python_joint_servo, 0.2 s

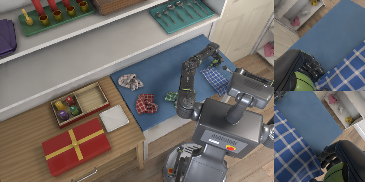R joints 84 17 -99 89 61 -82 98, 509 -24 827, -22 9 -97, 91 -33 -24, 30, tips 15 24 124, 21 69 125, 4 70 125, -13 70 122, -28 71 109. L joints 79 15 -84 40 88 -62 -20, 651 132 824, -18 17 -97, -71 66 24, 30, tips 15 -24 124, 21 -69 126, 4 -70 125, -13 -69 121, -27 -72 110. Torso joints 373. Base. Camera -578 204 2206, 49 24 -84, 39 -92 -4
right.servo_j([1.470, 0.290, -1.721, 1.557, 1.064, -1.426, 1.703])
right.gripper.move(0.030)
right.move_thumb(0.015, 0.024, 0.124)
right.move_index(0.021, 0.069, 0.125)
right.move_middle(0.004, 0.070, 0.125)
right.move_ring(-0.013, 0.070, 0.122)
right.move_little(-0.028, 0.071, 0.109)
left.servo_j([1.379, 0.267, -1.460, 0.703, 1.540, -1.086, -0.355])
left.gripper.move(0.030)
left.move_thumb(0.015, -0.024, 0.124)
left.move_index(0.021, -0.069, 0.126)
left.move_middle(0.004, -0.070, 0.125)
left.move_ring(-0.013, -0.069, 0.121)
left.move_little(-0.027, -0.072, 0.110)
torso.move(0.373)
base.move(0.000, 0.000, 0.000)

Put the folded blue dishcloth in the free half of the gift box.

right.servo_j([1.483, 0.297, -1.716, 1.572, 1.063, -1.436, 1.705])
right.gripper.move(0.031)
right.move_thumb(0.015, 0.024, 0.125)
right.move_little(-0.028, 0.072, 0.109)
left.servo_j([1.386, 0.279, -1.450, 0.723, 1.542, -1.085, -0.349])
left.move_thumb(0.015, -0.023, 0.124)
left.move_middle(0.005, -0.070, 0.125)
